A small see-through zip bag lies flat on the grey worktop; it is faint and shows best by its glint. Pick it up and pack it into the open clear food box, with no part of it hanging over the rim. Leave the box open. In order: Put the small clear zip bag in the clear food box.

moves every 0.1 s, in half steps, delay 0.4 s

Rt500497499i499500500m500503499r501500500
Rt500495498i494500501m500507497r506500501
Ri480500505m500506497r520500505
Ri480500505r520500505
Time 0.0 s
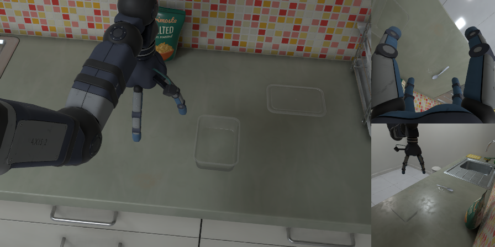C548 R480694434500600500400500509150t500414647i586500647m500586647r414500647e458651374

Rt500499499i480500503r520500503
Ri480500502r520500502
Ri480500501r520500501
Ri480500499r520500499
Ri484500498r516500498
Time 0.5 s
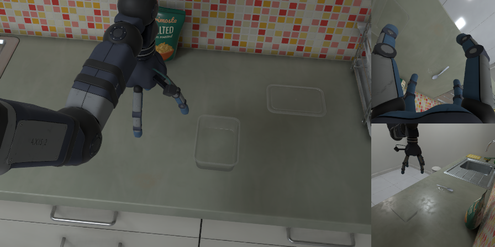C548 R480694434500600500400500509150t500409645i567500651m500592644r433500651e458651374

Ri489500498r511500498
Ri491500497r509500497
Ri493500497r507500497
Rt500499500i494500497r506500497
Rt500498500
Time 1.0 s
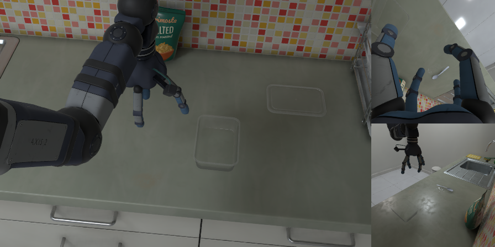C548 R480694434500600500400500509150t500409644i539500651m500592644r461500651e458651374

B502498504
Rt500498499 B508494516
B517489532
B525485546
B531481557
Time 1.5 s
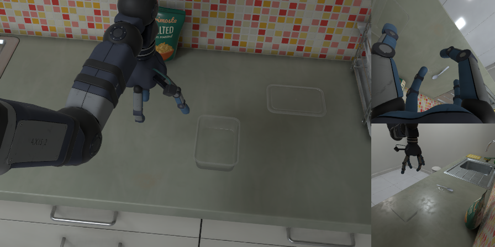C548 R480694434500600500400500508150t500407644i530500647m500592644r470500647e458651374

B536478565
B538477570
B538477570
B536479566
B532481559
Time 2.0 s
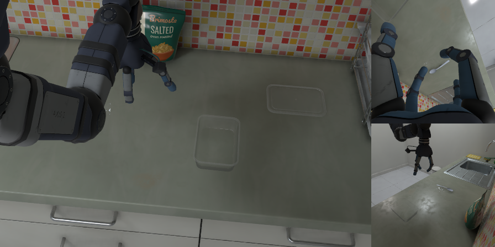C548 R471694451500600500400500493150t500406643i530500647m500592644r470500647e458651386

B526484549
B519488535
B510494519
hold
hold
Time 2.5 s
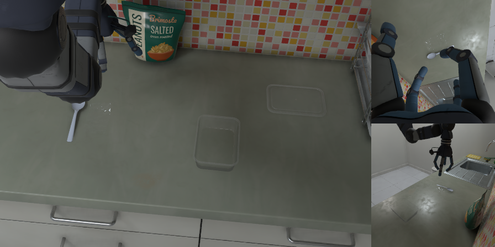C548 R451694474500600500405500468150t500406643i530500647m500592644r470500647e454651408

hold
hold
hold
R501522496500510500500
R500550494500520500500
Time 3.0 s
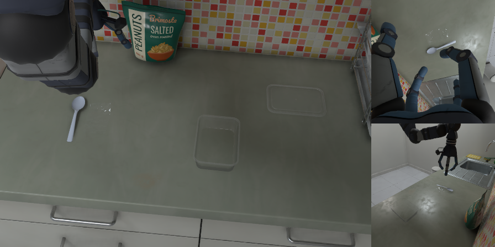C548 R446694478500600500407500464150t500406643i530500647m500592644r470500647e452651414

R501578488500524500500
R502596486500522500500
R502604484500522500500
R500600485502524501500
R499592487502524501500
R501584490502524501500
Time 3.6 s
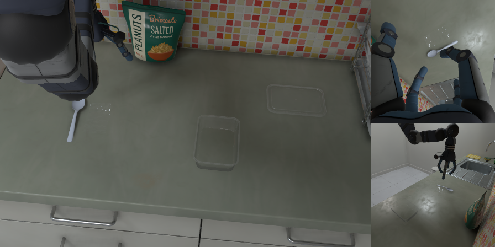C548 R446704476500600500403500475150t500406643i530500647m500592644r470500647e452654411

R502572494502524501500
R502562494502522501500
R501550498
R498542499500504500500
R500532500
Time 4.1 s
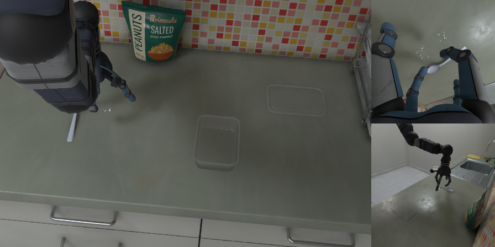C548 R446730473500600500400500497150t500406643i530500647m500592644r470500647e452656407

R499522502
hold
R501506498
hold
hold
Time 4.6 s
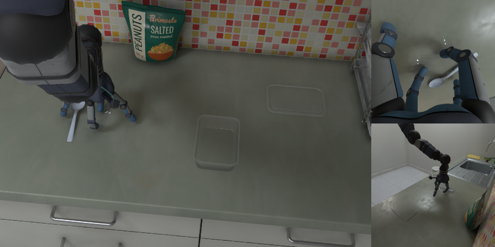C548 R446743472500600500400500508150t500406643i530500647m500592644r470500647e452653411

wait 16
R501504496
hold
hold
hold
hold
hold
hold
hold
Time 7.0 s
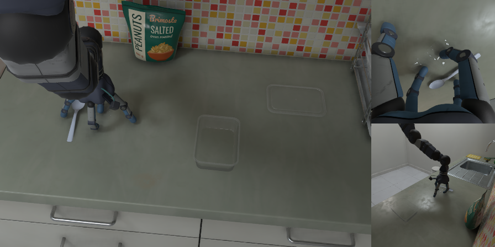C548 R446744472500600500400500508150t500406643i528500646m500592644r472500646e452653412

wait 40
Ri492500501r508500501
hold
Ri492500501r508500501
Ri490500499r510500499
Ri489500498r511500498
Ri488500497r512500497
Ri488500496r512500496
Ri490500496r509500496
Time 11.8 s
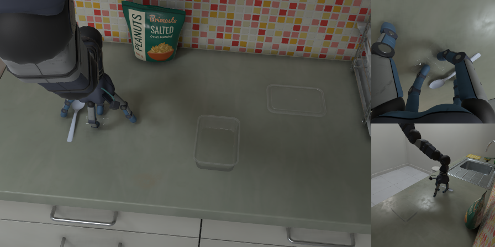C548 R446744473500600500400500508150t500406643i521500647m500592644r480500647e452653412

hold
hold
hold
hold
hold
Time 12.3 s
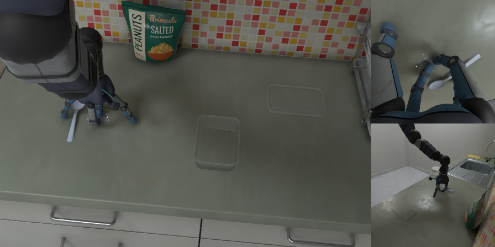C548 R446745472500600500400500508150t500406643i509500645m500592644r492500645e452653412

hold
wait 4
R500486500
R500470500
R501452498
R502440499
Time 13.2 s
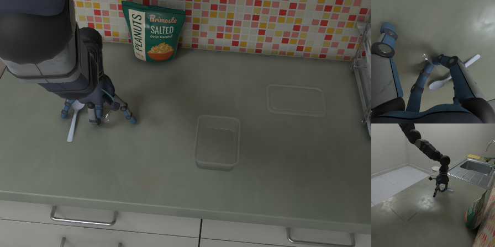C548 R446745472500600500400500508150t500406643i508500645m500592644r492500645e452653412

R516432496
R529434493
R538450489
R538470489
R525486492
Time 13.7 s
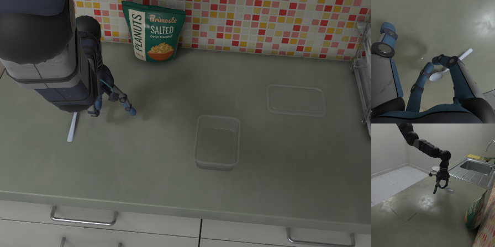C548 R446735472500600500400500508150t500406643i508500645m500592644r492500645e453656407

hold
hold
hold
hold
hold
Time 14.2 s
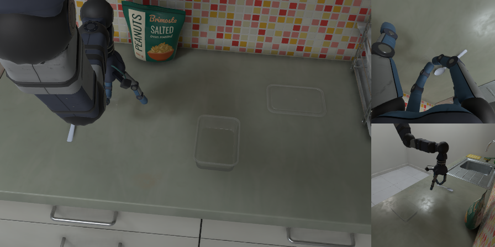C548 R455723470500600500400500508150t500406643i508500645m500592644r492500645e456659403

hold
hold
hold
hold
hold
